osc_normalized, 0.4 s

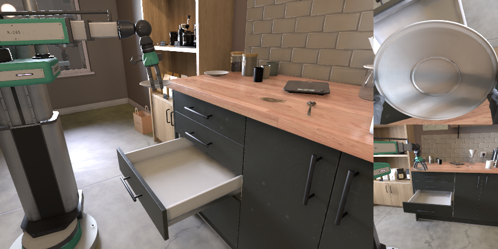R 176 645 936, 3 15 -99, -98 19 0, 126, tips 18 -79 143, 18 80 142, -18 78 143, -18 -80 143. Camera 1229 396 1149, -87 33 -36, 36 93 -3

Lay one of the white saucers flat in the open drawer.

[0.001, 0.002, -0.236, 0.000, 0.000, 0.000, -1.00, 0.000, 0.000, 0.000, 0.000, 0.000, 0.000, 0.000, 0.000, 0.000, 0.000, 0.000, 0.000]
